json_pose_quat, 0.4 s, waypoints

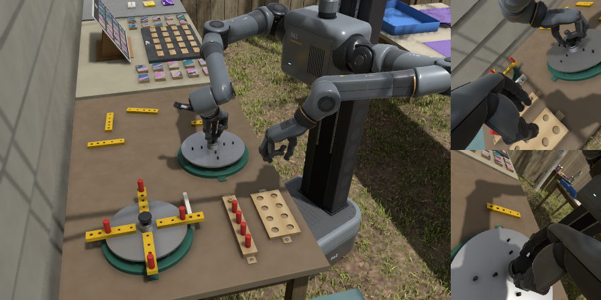R 528 -14 87, 1 -2 -100, -87 -49 0, 30, tips 17 22 124, 26 69 125, 6 68 125, -13 40 66. L 501 279 165, 0 0 -100, -82 57 0, 33, tips 17 -22 124, 26 -72 125, 6 -71 125, -13 -40 66. Base. Camera 1182 962 871, -48 -66 -58, -81 59 0
{"right": {"position": [0.528, -0.014, 0.087], "rotation": [0.008, 0.864, -0.503, 0.009], "gripper": 0.030, "thumb": [0.017, 0.022, 0.124], "index": [0.026, 0.069, 0.125], "middle": [0.006, 0.068, 0.125], "ring": [-0.013, 0.040, 0.066]}, "left": {"position": [0.501, 0.279, 0.165], "rotation": [0.001, -0.462, 0.887, 0.002], "gripper": 0.033, "thumb": [0.017, -0.022, 0.124], "index": [0.026, -0.072, 0.125], "middle": [0.006, -0.071, 0.125], "ring": [-0.013, -0.040, 0.066]}, "base": [0.000, 0.000, 0.000]}

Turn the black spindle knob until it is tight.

{"right": {"rotation": [0.008, 0.837, -0.547, 0.008], "gripper": 0.012, "thumb": [0.020, 0.052, 0.114], "index": [0.025, 0.051, 0.120], "middle": [0.006, 0.054, 0.119], "ring": [-0.013, 0.040, 0.063]}, "left": {"position": [0.502, 0.280, 0.165], "index": [0.025, -0.072, 0.125], "middle": [0.006, -0.071, 0.124]}}
